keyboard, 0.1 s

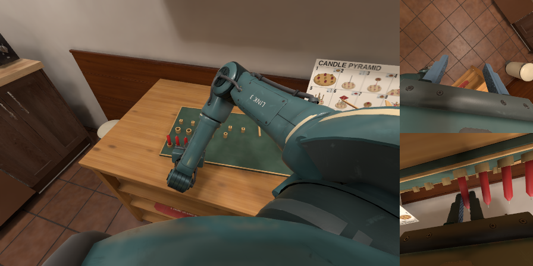R -21 492 427, 18 28 94, -98 -1 19, 13. L -483 210 142, -39 91 -13, -32 0 95, 70. Base. Head -34 46. Camera 553, 0 72 70, 100 0 0

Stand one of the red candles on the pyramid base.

R> r10 x3
